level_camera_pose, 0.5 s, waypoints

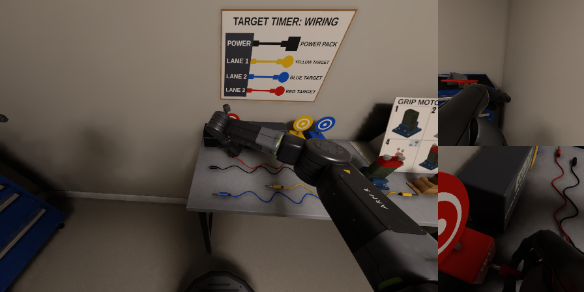R 48 474 503, -27 86 43, 94 33 -7, 0, tips 18 35 106, 19 57 108, 6 43 68, -9 40 60, -21 40 54. L -479 127 249, -16 60 78, 93 36 -9, 96, tips 15 12 123, 21 -106 124, 4 -106 125, -13 -107 122, -28 -104 102. Base. Head 0 38. Camera 503, 0 67 74, 100 0 0
R512619376473586543594533493000t500500500i500500500m500500500r500500500l500500500 L380532312484560578593536491096t500500500i500500500m500500500r500500500l500500500 B500500500 E500500

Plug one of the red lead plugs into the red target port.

R512618377473586543594533494000t503520487i504479485m500500495r499501497l500501498
